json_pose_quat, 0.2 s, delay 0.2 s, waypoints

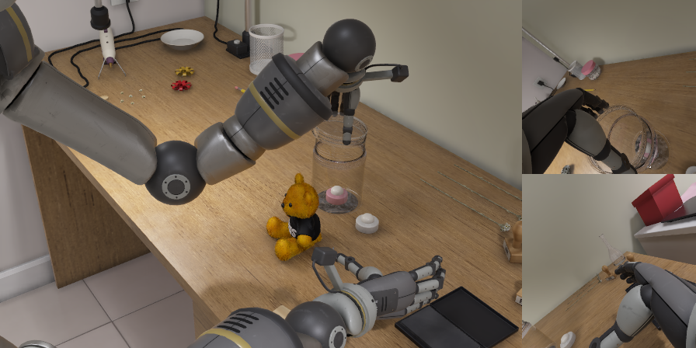R 760 179 93, -7 97 -22, 100 7 0, 81, tips 13 -26 94, 18 104 95, 3 105 95, -11 105 93, -25 101 75. L 678 441 155, 0 0 -100, 17 -99 0, 81, tips 13 11 103, 18 -89 104, 3 -89 105, -11 -86 103, -23 -82 89. Camera 710 -566 692, -14 83 -54, 99 16 -1
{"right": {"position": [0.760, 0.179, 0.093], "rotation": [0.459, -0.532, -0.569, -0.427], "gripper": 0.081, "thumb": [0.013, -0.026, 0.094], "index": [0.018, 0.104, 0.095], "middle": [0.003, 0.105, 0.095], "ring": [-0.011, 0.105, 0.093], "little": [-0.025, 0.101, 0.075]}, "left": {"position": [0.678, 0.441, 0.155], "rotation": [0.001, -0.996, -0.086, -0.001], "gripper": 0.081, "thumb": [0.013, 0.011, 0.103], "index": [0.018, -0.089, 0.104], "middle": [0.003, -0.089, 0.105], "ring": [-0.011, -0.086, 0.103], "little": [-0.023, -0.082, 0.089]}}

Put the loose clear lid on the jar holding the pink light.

{"right": {"rotation": [0.456, -0.534, -0.572, -0.424], "index": [0.018, 0.104, 0.094], "ring": [-0.011, 0.105, 0.092]}, "left": {"position": [0.679, 0.442, 0.153], "gripper": 0.072, "thumb": [0.013, -0.005, 0.107], "index": [0.017, -0.082, 0.107], "middle": [0.004, -0.084, 0.106], "ring": [-0.010, -0.085, 0.103], "little": [-0.023, -0.083, 0.089]}}
